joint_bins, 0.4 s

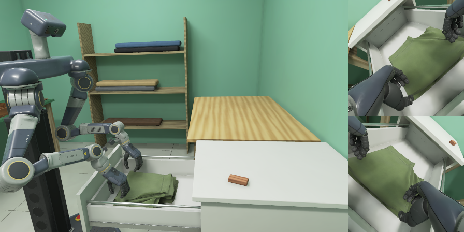R joints 65 48 -127 108 14 -59 65, 356 -115 93, -17 4 -98, 97 17 -16, 32, tips 15 24 124, 21 70 125, 4 70 125, -12 71 122, -28 72 109. L joints 43 -21 -45 107 -7 -65 -8, 354 102 91, -17 -4 -98, -98 14 17, 31, tips 15 -24 124, 21 -70 125, 4 -70 125, -13 -71 122, -28 -73 109. Torso joints 539. Base. Camera 763 -996 747, -14 94 -30, 99 13 -4

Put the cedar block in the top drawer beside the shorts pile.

127 133 137 142 135 116 125 178 128 111 128 128 146 129 128 142 129 128 144 128 129 142 127 128 132 123 135 126 119 132 82 128 128 128 128 128 128 128 128 128 128 128 128 128 128 128 128 128 128 128
